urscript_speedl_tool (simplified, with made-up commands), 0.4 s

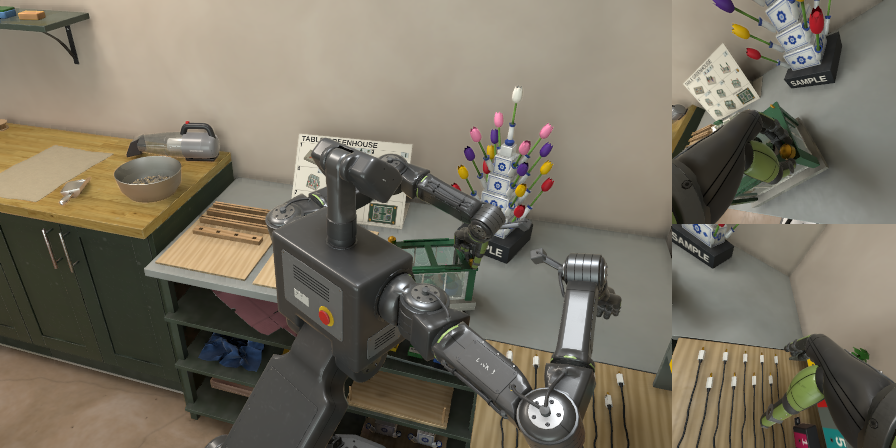R 516 811 899, 0 100 0, 74 0 67, 96, tips 15 -12 123, 21 106 124, 4 106 125, -13 107 122, -28 104 102. L 368 900 1246, 0 100 0, 5 0 -100, 20, tips 15 -30 124, 24 -65 125, 6 -64 125, -10 -40 66, -22 -39 59. Base. Camera 1065, -1 53 85, 100 1 0

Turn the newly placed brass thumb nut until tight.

right: speedl(in_tool([0.001, 0.000, 0.000, 0.00, 0.00, 0.00]), a=5)
right: rq_move(0)
right: set_thumb([0.000, 0.000, 0.000])
right: set_index([0.000, 0.000, 0.000])
right: set_middle([0.000, 0.000, 0.000])
right: set_ring([0.000, 0.000, 0.000])
right: set_little([0.000, 0.000, 0.000])
left: speedl(in_tool([-0.002, 0.001, 0.001, 0.01, 0.01, 1.81]), a=5)
left: rq_move(247)
left: set_thumb([0.001, -0.008, -0.001])
left: set_index([0.000, 0.004, -0.002])
left: set_middle([0.000, 0.002, -0.002])
left: set_ring([0.000, 0.000, -0.008])
left: set_little([0.002, 0.000, -0.007])
set_base([0.000, 0.000, 0.000])
